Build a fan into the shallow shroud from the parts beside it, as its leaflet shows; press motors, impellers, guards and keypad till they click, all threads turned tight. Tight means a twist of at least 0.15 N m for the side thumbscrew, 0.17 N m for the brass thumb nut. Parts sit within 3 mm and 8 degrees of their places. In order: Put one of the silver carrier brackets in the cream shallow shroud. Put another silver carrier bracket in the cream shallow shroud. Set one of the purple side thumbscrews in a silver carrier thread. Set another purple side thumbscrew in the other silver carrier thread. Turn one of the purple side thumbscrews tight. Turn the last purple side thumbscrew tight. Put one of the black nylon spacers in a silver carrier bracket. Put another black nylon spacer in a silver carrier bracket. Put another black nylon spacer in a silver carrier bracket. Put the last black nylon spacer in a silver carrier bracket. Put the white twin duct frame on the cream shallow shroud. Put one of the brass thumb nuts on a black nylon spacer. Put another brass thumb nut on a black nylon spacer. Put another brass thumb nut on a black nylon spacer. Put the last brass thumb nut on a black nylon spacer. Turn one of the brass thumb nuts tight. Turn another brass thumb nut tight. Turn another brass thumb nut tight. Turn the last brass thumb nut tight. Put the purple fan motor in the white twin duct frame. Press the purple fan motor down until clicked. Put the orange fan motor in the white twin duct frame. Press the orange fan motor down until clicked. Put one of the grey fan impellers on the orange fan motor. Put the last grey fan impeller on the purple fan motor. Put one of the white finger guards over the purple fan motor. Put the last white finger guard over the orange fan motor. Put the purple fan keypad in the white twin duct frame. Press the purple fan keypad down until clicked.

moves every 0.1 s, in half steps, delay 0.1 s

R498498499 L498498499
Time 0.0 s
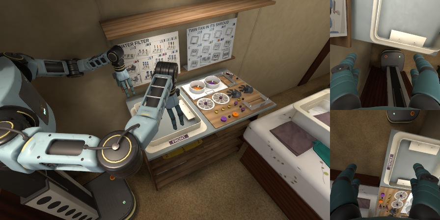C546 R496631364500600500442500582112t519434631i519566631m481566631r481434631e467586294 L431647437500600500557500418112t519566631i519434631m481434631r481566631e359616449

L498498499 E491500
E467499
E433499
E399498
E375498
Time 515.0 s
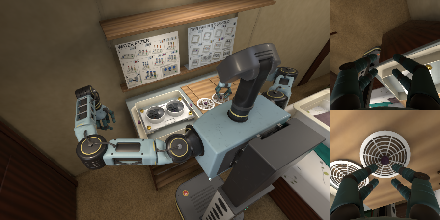C546 R593699467499599489599500490024t518480631i519520631m481520631r481480631e652632423 L413667384517599499508500600032t519524631i519476631m481476631r481524631e434619315

Rt500504500i500495500m500496500r500505500
Rt500499500i500501500m500497500r500505500
R501504498t500503499i500495498m500497499r500504498
Rt500507498i500488496m500492497r500508497
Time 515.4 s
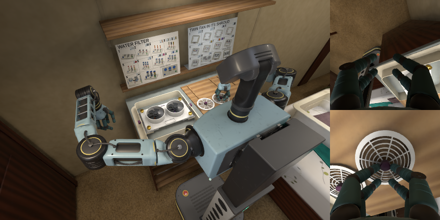C546 R593702467499599490599500490019t518483631i519518631m481515631r481485631e651633424 L413667384517599499508500600032t519524631i519476631m481476631r481524631e434619315

Rt500511496i500482493m500487494r500513494
Rm500488495
R501488498t500511496
R497464497500498500500
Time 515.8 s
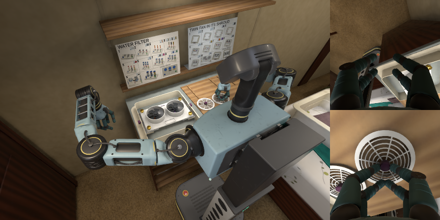C546 R593703467499599490599500490016t518484631i519517631m481506627r481493627e651633424 L413667384517599499508500600032t519524631i519476631m481476631r481524631e434619315

R476436491500494500500
R442416478500488500500
R407414463500482500500
R380422453500474500500
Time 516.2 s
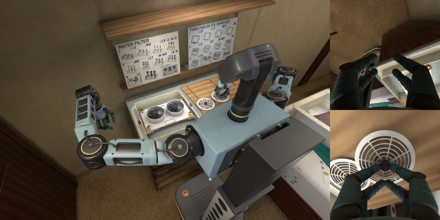C546 R590694465500599490600500493016t518484631i519517631m481506627r481493627e651631425 L413667384517599499508500600032t519524631i519476631m481476631r481524631e434619315

R364438446500470500500
R356450444500468500500e402484554
R352460443499468502500
R350468442499466502500
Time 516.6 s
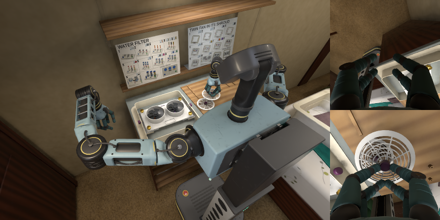C546 R568683457502599490600499509016t518484631i519517631m481506627r481493627e638629432 L413667384517599499508500600032t519524631i519476631m481476631r481524631e434619315

R348474441499466502500
R347478439499466502500
R349484439499466502500
R349488439499466502500
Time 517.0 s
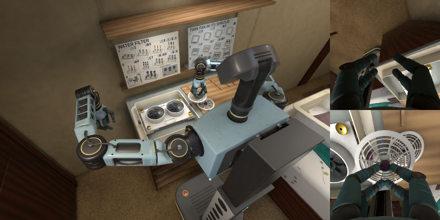C546 R543678447504599490596499528016t518484631i519517631m481506627r481493627e616627439 L413667384517599499508500600032t519524631i519476631m481476631r481524631e434619315

R356492444499468502500
R370496448499472502500
R396506458501478502500
R430522470501486502500
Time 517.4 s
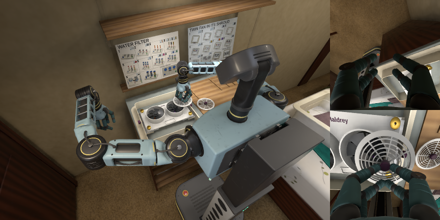C546 R518676437506599490589499546016t518484631i519517631m481506627r481493627e591626437 L413667384517599499508500600032t519524631i519476631m481476631r481524631e434619314

R461526484501492502500
R485520493
hold
hold
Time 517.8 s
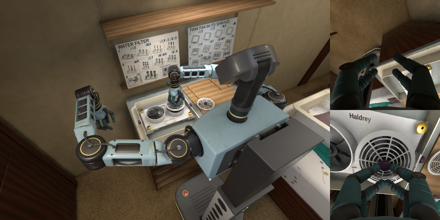C546 R508680433507599491586499552016t518484631i519517631m481506627r481493627e581628434 L413667384517599499508500600032t519524631i519476631m481476631r481524631e434619314

hold
R502498501499500502500
hold
R504504501
R504514501502500501500
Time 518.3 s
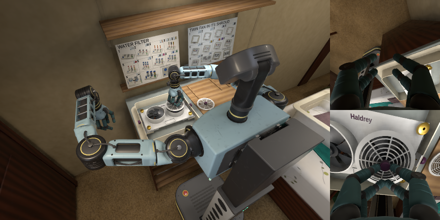C546 R508680434506599491585500552016t518484631i519517631m481506627r481493627e581628434 L413667384517598499508500600032t519524631i519476631m481476631r481524631e434619314

R504522499
R504522499
R502516499502500501500
R502510499
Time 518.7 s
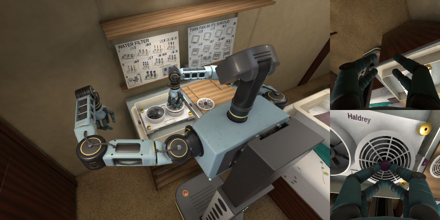C546 R508683434506599492586500552016t518484631i519517631m481506627r481493627e582629434 L413667384517598499508500600032t519524631i519476631m481476631r481524631e434619314

hold
hold
hold
hold
hold
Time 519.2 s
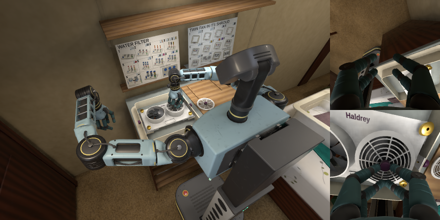C546 R508684434505600492586499552016t518484631i519517631m481506627r481493627e582630434 L413667384517598499508500600032t519524631i519476631m481476631r481524631e434619314

R504498499
hold
hold
R504498499
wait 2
R502504501t500514494i500478490m500490495r500510495
R502510501t500515494i500477490m500489495r500511495
R504516499
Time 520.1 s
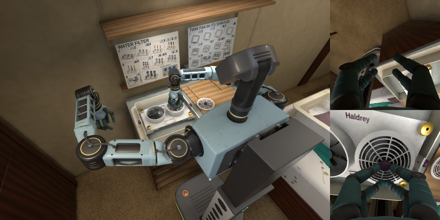C546 R508684434505600492585499552016t518484630i519516631m481505627r481494627e582630434 L413667384517598499508500600032t519524631i519476631m481476631r481524631e434619314

R504520499r500511494
R504526499
R504528499
R504530501
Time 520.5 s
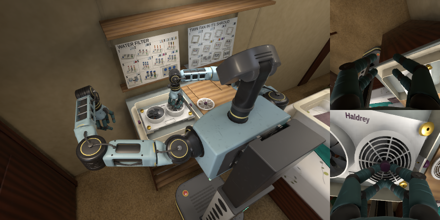C546 R508685434505600494585499552015t518485630i519516630m481505627r481494627e582630434 L413667384517599499508500600032t519524631i519476631m481476631r481524631e434619315

hold
R504526501
hold
hold
R504518501
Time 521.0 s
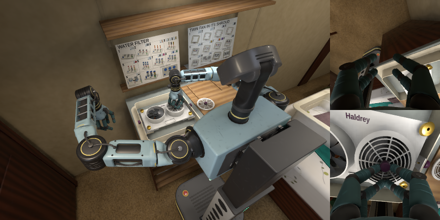C546 R508685434504600494585499552015t518485630i519516630m481505627r481494627e582630434 L413667384517599499508500600032t519524631i519476631m481476631r481524631e434619315

R504508501
R504500501
R504494501
R504492501
hold
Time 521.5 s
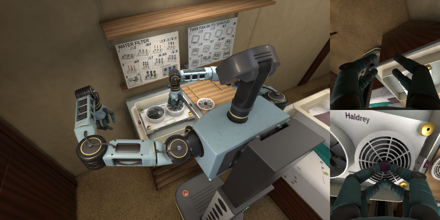C546 R508685434505600493585499552016t518484630i519516630m481505627r481494627e582630434 L413667384517598499508500600032t519524631i519476631m481476631r481524631e434619315

hold
hold
R502498499
hold
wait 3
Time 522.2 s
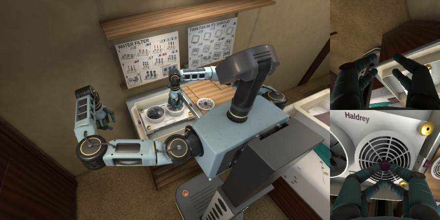C546 R508684434506600492586499552016t518484631i519516631m481505627r481494627e582630434 L413667384517598499508500600032t519524631i519476631m481476631r481524631e434619315

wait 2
Rm500490495r500510494
Rt500511496i500484493m500493496r500507496
R502498499500502500500t500503499i500495498m500499499r500501499
R502498499500504500500t500499500i500501500m500503500r500497500
R504498499500502500500t500497500i500503500m500505500r500495500
Rt500496500i500504500m500506500r500494500
Rr500496501
